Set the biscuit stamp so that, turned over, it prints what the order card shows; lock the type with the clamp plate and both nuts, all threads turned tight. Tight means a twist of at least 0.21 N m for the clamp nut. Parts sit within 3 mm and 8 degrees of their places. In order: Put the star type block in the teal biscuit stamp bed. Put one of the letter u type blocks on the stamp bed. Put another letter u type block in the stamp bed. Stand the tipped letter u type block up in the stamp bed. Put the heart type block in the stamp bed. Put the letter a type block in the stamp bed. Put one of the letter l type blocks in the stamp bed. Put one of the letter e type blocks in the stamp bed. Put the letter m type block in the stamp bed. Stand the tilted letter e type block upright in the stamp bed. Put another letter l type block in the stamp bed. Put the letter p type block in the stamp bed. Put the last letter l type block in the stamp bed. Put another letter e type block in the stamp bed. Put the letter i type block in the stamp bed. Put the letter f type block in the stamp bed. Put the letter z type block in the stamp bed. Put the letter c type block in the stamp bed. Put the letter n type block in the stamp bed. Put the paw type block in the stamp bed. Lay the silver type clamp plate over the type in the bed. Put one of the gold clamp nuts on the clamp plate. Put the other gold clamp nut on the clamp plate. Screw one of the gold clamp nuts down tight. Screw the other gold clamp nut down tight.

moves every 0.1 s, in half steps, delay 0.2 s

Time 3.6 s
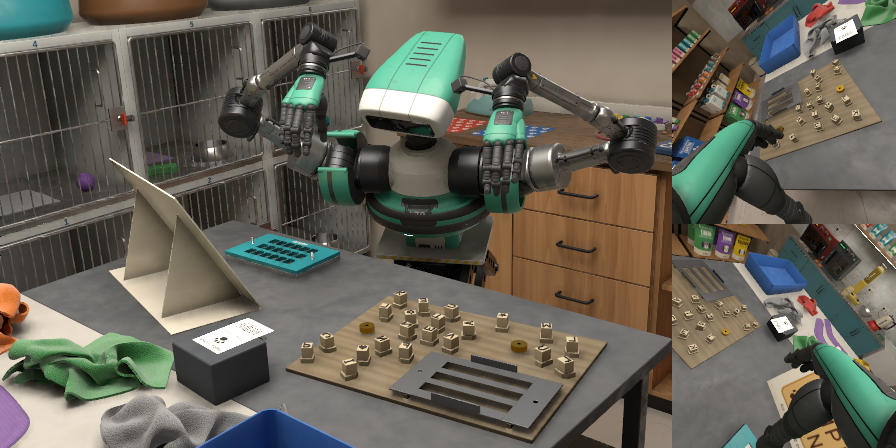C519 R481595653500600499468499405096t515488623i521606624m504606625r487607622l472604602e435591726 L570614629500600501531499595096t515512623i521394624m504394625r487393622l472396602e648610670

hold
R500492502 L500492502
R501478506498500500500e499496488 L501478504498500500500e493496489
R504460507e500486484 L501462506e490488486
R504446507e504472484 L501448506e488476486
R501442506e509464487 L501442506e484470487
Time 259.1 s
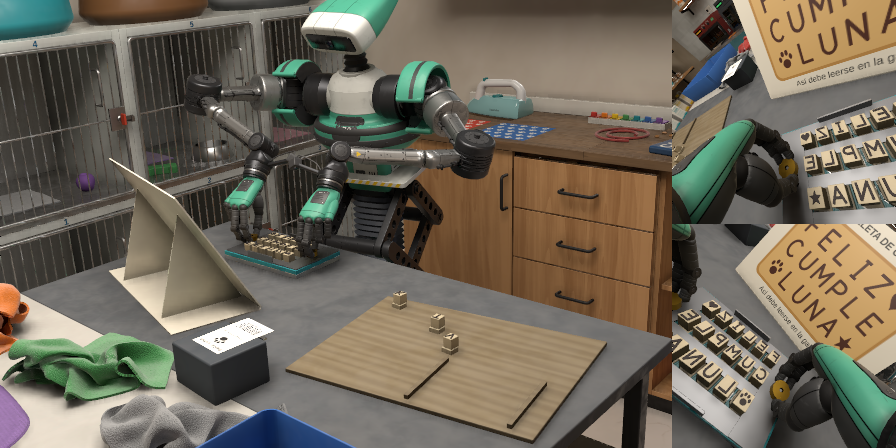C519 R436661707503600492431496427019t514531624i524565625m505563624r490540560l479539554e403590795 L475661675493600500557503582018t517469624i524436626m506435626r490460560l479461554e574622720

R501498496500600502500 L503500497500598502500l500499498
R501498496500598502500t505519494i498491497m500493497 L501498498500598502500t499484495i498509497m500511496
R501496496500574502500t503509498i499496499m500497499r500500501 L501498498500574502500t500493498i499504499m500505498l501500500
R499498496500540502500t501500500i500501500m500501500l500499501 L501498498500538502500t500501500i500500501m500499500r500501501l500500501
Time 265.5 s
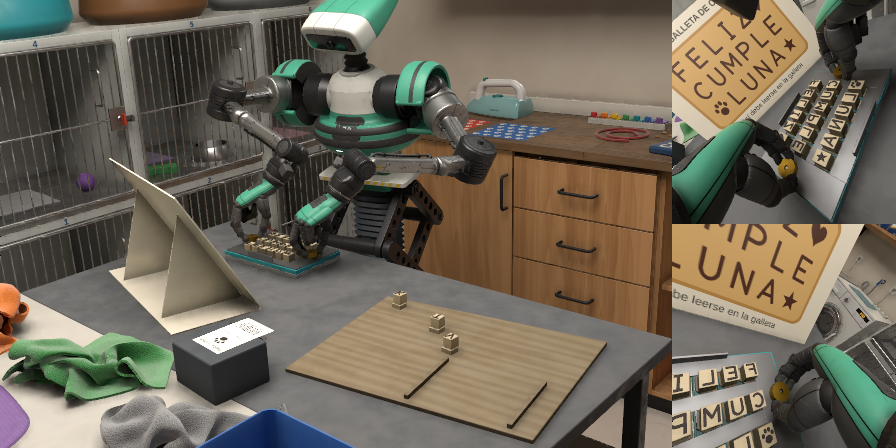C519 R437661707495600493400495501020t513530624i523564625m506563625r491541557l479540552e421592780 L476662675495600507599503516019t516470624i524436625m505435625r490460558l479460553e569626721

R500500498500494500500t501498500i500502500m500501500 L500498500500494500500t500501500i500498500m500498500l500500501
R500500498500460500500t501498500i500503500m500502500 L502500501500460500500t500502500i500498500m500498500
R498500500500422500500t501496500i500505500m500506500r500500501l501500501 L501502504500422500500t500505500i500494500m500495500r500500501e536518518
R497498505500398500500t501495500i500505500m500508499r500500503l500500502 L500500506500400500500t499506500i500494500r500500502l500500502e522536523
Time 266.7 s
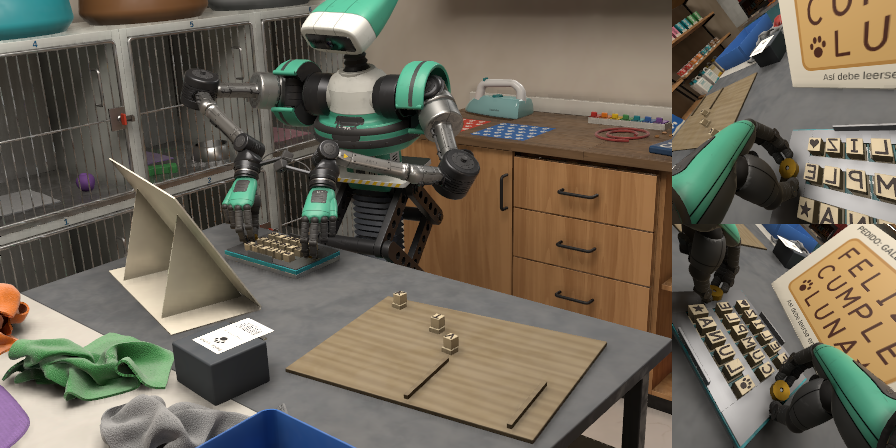C519 R436661708505600496491497400023t515529624i524567626m506567625r490540566l479539559e397586804 L475662675493600496494504600023t515472624i524434625m506434625r490460566l479461560e558636724

Rt502519493i499491497m500492496l501501497 Lt501490498i499507499m500506499r500500498l500499498
R502498500501504498500t501514496i499491498m500494498r500500497l501501497 L500500500501504498500t502482494i498510497m499510496r500500497l500500497
R502500500502532500500t501511497m500496499r500500497e499516496 L502500500502532500500t502480493i498511496m499511495
R504500499500566500500l500500498e504526484 L502500500500566500500t501482494i499511497r500500497l501500497
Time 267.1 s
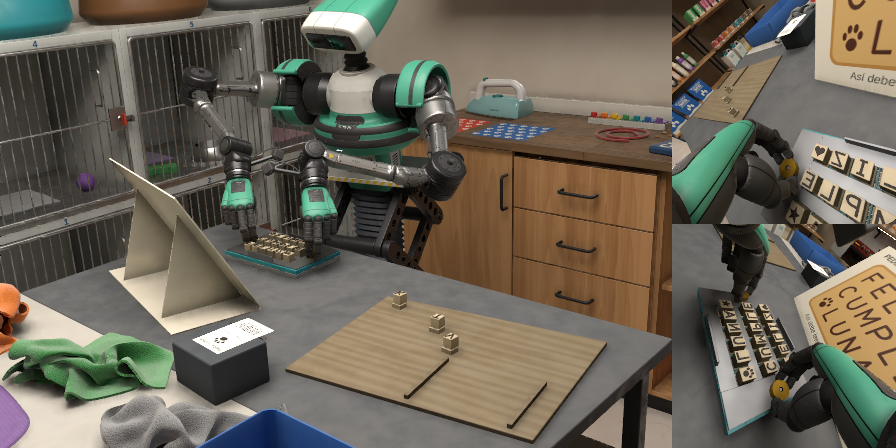C519 R436661708507600496502496400019t515532623i524567625m506565623r490540562l479540556e396586806 L475661675494600494482504598020t516470624i523435625m506435625r490460564l479461558e553636724

R504500499499592502500t502513496m500495499r500501497l500500498 L504500501500590500500t500486496i499508498m500508497r500500497
R504500499500606502500t502515495m500494498l500500498 L504500499500604500500t500484495i499509497m500509497l501499498
R503500497500612502500t503518494i499490497r500501497l500501498 L504500499500612502500t500482495i498511497m500510497r500500497l500500498
R503500497500614502500m500493497l500501498 L504500499500616502500t500481494m500511496l500500498
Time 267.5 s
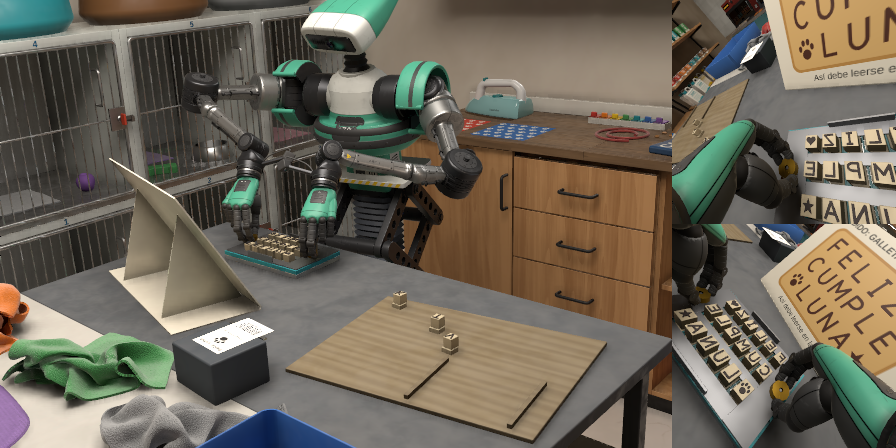C519 R436661707504600493450496414019t514531623i523566625m506564624r490541559l479540554e400589799 L475662675493600499536503593019t516470623i524436625m506435625r491460561l479460555e567634724

R501500496500614502500t504519494m500494498r500501498 L504500499500614502500r500499497l500500498e525468492
R501500496500612502500l500501499 L501500498500610502500i498512496l500499498
R501498496501602504500t504515495i499493498m500496498e587518436 L501500498500600502500t500486496i499509498m500509497
R501500496501568504500t502505499i500498500m500499500 L500498498500568502500t500495499i500503499m500503499r500501501l500500501
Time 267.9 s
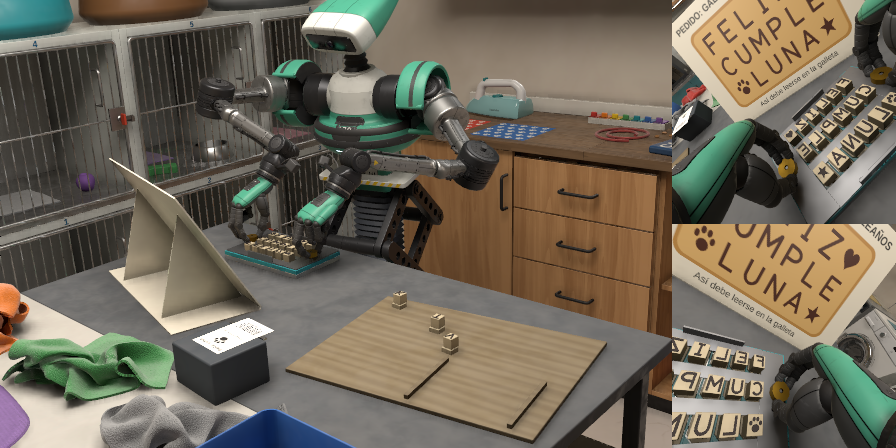C519 R437661707499600492404497474019t513531623i524565625m506564624r490542557l478541552e414593785 L476662675494600505591503541019t516469623i523436625m506435625r491459558l479460552e572629723

R499498496500532502500t501500500i500501500m500501500r500499501l500499501 L500498500500532502500t500501500i500499500m500499500
R498498499t501499500i500502500m500501500 L500500500i500498500
R498500500500492500500t502499500i500502500m500502500 L500500500500492500500t500501500i500498500m500498500
R498502500500454500500t502499500i500503500m500502500 L500500502500454500500t500502500i500498500m500498500
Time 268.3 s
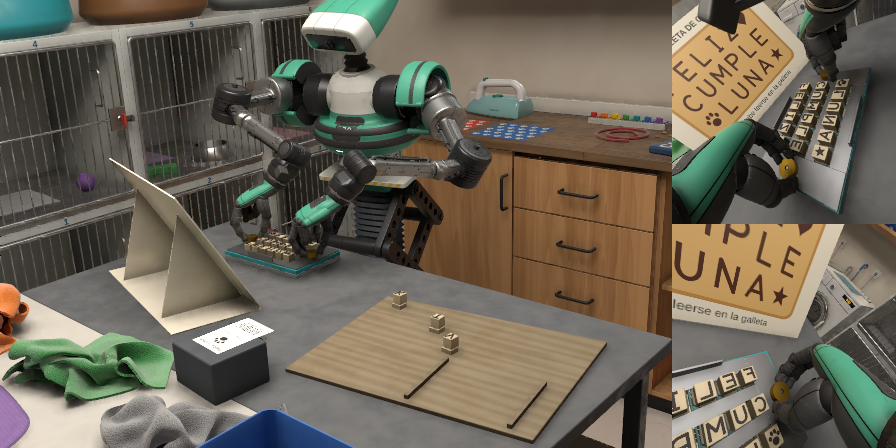C519 R437661707495600493400496505023t512528624i524566625m506566624r490541557l478541552e422594779 L476662675495600507599504512022t516471624i524434626m506433626r491460559l479460553e568628721

R496500501500416500500t501497500i500504500m500504500 L501502504500416500500t500506500i500494500m500494500r500500501l500500501e532526521
R495498503500392500500t501497500i500502500m500503500 L500500506500392500500t500506500m500495500r500500503l500500502e517542525
R497498505500386498500m500501500 L497498505500384500500m500497500r500500504
R497500505500382498500t501497500i500501500m500501500r500500502l501500502 L496496501500382500500m501500500l500500502
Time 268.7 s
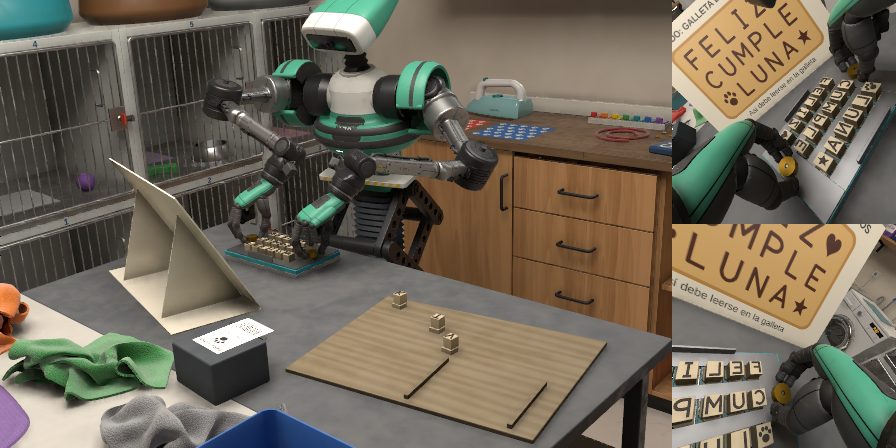C519 R436661706498600492409495458029t513526624i524570625m506569624r490541557l478541552e412590787 L476662675493600504583503556032t516476624i524429626m506428626r491460560l478460554e572633725

R497498503500384498500t501501501i500500501m500500501r500499509l501498507 L496498499500384500500t499498501i500503500m501503500r499499505l500501505
R496498501500392498500t501504501i500494501m500494501e449496567 L496498501500394498500t499494501i500509500m500508500
R498500500500404498500m500491501e471484547 L499498502500404498500t499498500i500504500m500502500
R498498500500420498500t501505500i500494500m500495500 L499498502500420498500t500499500i500502500m500501500r500500501
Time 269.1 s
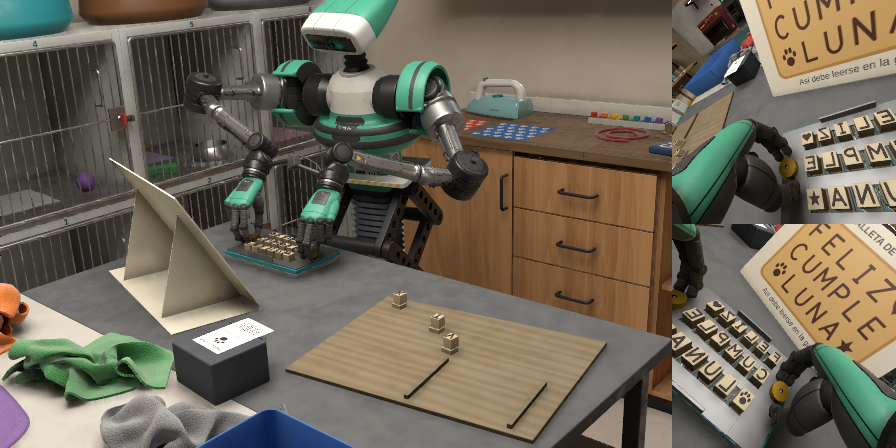C519 R436661707504600495466496406029t514525624i524569626m506569625r490540564l479539558e398589802 L475662675492600498519504598029t515475625i524431626m506431626r490460565l478461559e563638725

R498496500498452499500t500501499m500499499 L499500502500450498500t500495500i500505500m500505500
R500498500500480498500t501508498i499494498m500496498r500500499 L500500502500478498500t500495500m500506500
R500498500500498498500t501516495i498489496m500492496r500500497l501501498 L502498500500496498500t500495500m500506500
R502500501500512498500t502522493i498486496m500489496 L500500502501514498500t501492498i499504498m500503498r500500499l501500499
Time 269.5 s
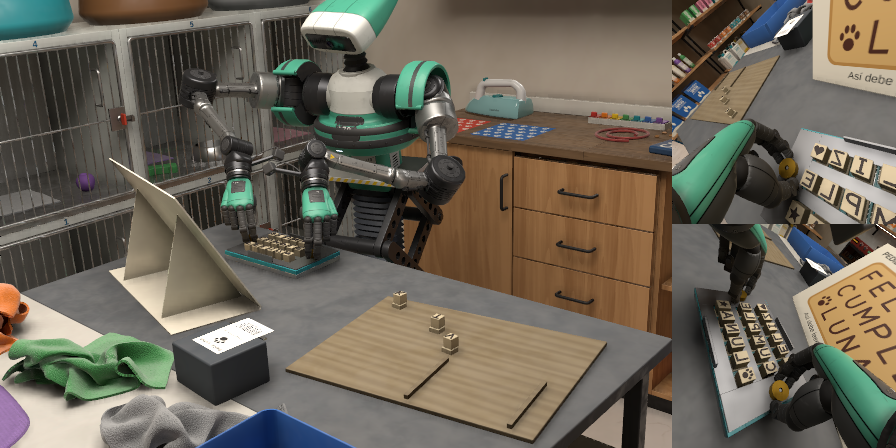C519 R436661707506600496502496400022t515529624i524566626m506565625r490540566l479539559e396587805 L475662675494600494481504598023t515472625i524435626m506434626r490460566l478461560e553639726

R503500503500544500500i498487496r500500497l501501497e500520494 L500500502502546500500t501484495i498507497m500506496r500500497l501500497
R504498501500576502500t503518494i498488497m499492497r500500497e511526477 L502500501500576500500i498507497m500506496
R504498501500598502500t504520493i498487496m499490496r500500497l500500498 L504498499498598500500i499508498m500507497r500500497l501500497
R506498499500610502500r500500497l500500498 L504498499500610500500t501482494i499510497m499509497r500500497l501499497
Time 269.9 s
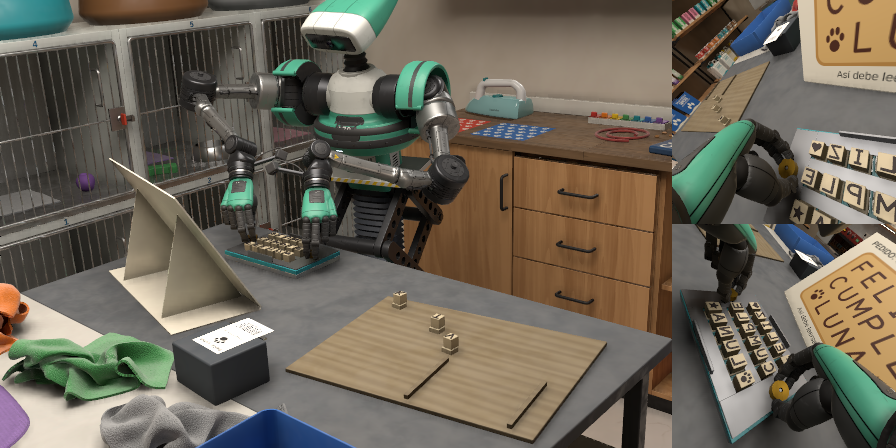C519 R436661707506600495484496401019t514531624i524565626m507564625r490540563l479540557e396588805 L475662675494600496500504600020t516470624i524436625m506435625r490460564l479461558e555639725

R503500497500616502500t504519493r500500497l500500498 L504498499500616502500t501480493i498512497m499511496
R503498497499618502500i498488496m500491496l500501498 L503498497500618502500i498512496r500500497l500500498
R503498497499618502500t505520494i498489497m500492497r500501497l500501498 L503498497500616502500r500500497l500500498
R503498495500616502500e595516426 L501498496500612502500l500500498
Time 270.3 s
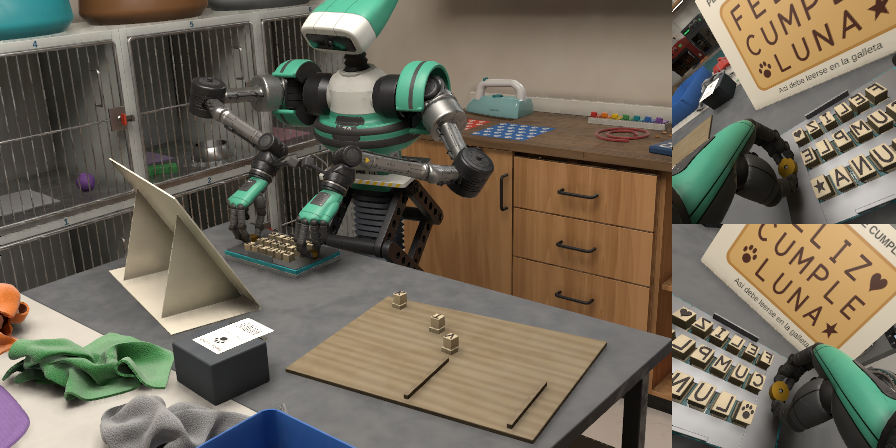C519 R436661707501600492415496447019t513530624i525563625m506562625r491540559l479540554e408592790 L476662675494600503576503565019t516469624i524436626m506435625r490460561l479460554e571634725

R503498497500586502500 L500496498501586504500r500499497l500499498
R503498497500544502500t506520494i498491497m500493497r499501499l500501499 L500496500501546504500
Rt506519494i498491497m500493497 L500496500
Rt506517495i498491497m500493497r499501499l500501499
